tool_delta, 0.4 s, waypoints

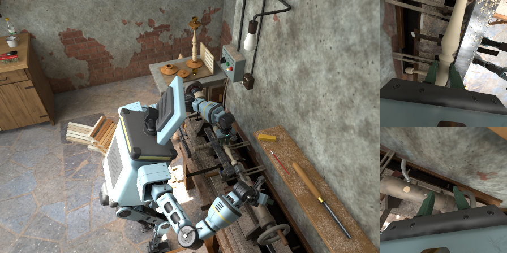R 360 1289 735, 66 73 20, 66 -42 -63, 45. L 202 1410 1196, 1 100 0, -95 1 -32, 27. Base. Camera 2450, 0 72 69, 100 1 0

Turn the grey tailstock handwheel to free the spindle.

R456540482500502464500 L500501500500500500473 B500500500
